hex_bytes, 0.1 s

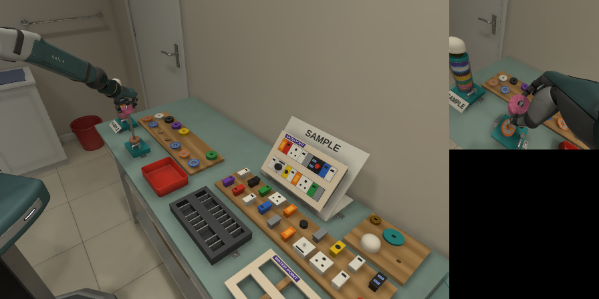R -417 509 1025, -26 92 29, 75 0 66, 29, tips 15 16 124, 15 76 126, 6 45 64. Base. Camera 718, -1 58 81, 100 1 0

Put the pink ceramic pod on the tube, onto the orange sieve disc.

7A38038EB800800800D9F800800800800800800800800800800800800
